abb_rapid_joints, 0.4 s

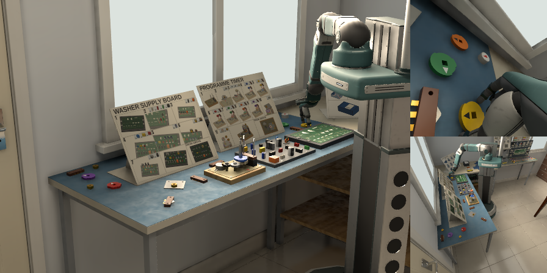R joints 102 84 71 -12 -10, -62 -630 796, -11 1 -99, -7 -100 0, 39, tips 16 10 125, 15 84 126, 6 43 72. Torso joints 826. Base. Camera 1108 1939 1625, -24 -92 -31, -97 25 -1
MoveAbsJ [101.8,83.9,70.6,-12.1,-9.9], vmax, fine, tool0;
g_MoveTo 39.0;
Set_thumb [15.5,9.5,124.6];
Set_index [14.9,83.7,125.8];
Set_middle [6.3,43.4,71.6];
Set_torso [826.4];
Set_base [0.0,0.0,0.0];

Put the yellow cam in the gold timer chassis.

MoveAbsJ [102.1,84.0,70.5,-11.6,-5.7], vmax, fine, tool0;
g_MoveTo 42.2;
Set_thumb [15.5,7.5,124.5];
Set_index [14.9,86.0,125.7];
Set_middle [6.3,43.4,74.2];
